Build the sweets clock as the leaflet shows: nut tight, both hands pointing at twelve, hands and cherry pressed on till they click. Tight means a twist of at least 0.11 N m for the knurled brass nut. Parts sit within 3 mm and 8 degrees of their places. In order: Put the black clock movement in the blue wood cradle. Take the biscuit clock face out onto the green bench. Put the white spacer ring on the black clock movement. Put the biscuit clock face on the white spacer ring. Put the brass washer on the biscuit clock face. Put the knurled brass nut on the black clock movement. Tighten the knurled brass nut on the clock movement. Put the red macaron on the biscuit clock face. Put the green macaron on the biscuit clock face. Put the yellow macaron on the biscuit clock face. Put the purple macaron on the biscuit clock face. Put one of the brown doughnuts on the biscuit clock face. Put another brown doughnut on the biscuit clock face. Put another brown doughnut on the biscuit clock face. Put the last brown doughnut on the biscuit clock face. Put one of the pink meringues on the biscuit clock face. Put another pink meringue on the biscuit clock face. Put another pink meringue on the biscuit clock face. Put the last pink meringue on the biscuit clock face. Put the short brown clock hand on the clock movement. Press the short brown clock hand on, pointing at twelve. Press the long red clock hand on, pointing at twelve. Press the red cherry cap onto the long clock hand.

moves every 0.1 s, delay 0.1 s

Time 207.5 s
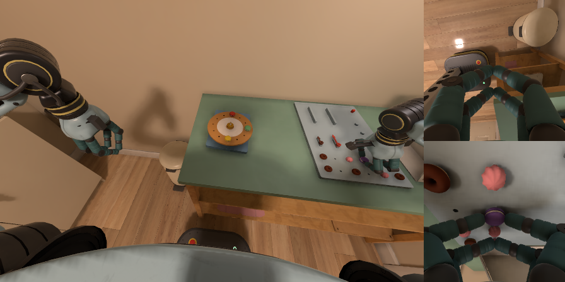C553 R636609312539592495513500599020t519482609i519519609m481507608r481493608e624550239 L426583308501600500528500596000t518505630i519492630m481492631r481506630e372549258

R479455506500494500500e498488506
R463453512500487500500e498486510
R450460517500480499500e496485517
R439471521500474500500t500502499m500498499r500502499
R433481524500470500500i500497498
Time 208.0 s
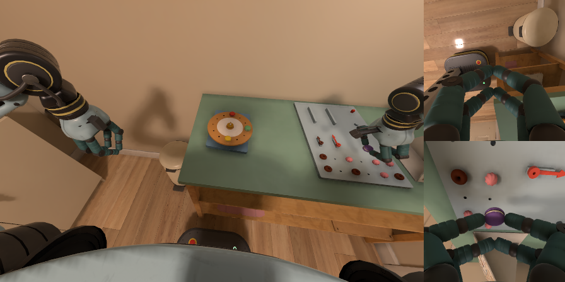C553 R623592316539592502497499600020t519482609i519519609m481507608r481493608e624545243 L426583308501600500528500596000t518505630i519492630m481492631r481506630e372549258

R430489524500468500500i500496498
R429495525500467500500t500503499m500497499r500503499
R429498524500467501500r500503498e487484532
R429500524500467501500m500497498
R428500523500467501500i500496498
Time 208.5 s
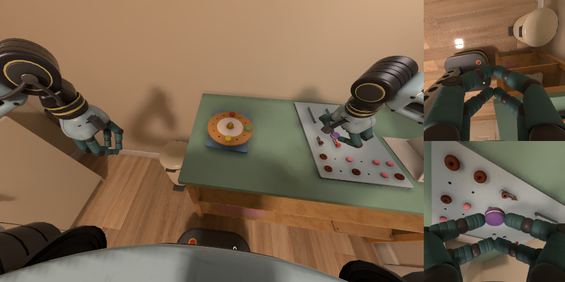C553 R595589327536592518454500589019t519483609i519518609m481506608r481494608e619538256 L426583308501600500528500596000t518505630i519492630m481492631r481506630e372549258

R428500523500467501500
R428500523500467501500
R428500523500467501500e473489537
R427500522500467501500e471490536
R427500521500467501500e468491535
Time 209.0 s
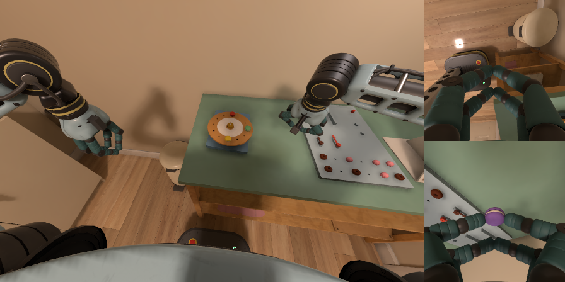C553 R569588336525592531422501563019t519483609i519518609m481506608r481494608e612535268 L426583308501600500528500596000t518505630i519492630m481492631r481506630e372549257

R427500521500467502500e467495534
R427501521500467502500e465498533
R427500520501467502500e463500531
R427501519501467501500e461503530
R427500519501467501500e458503528
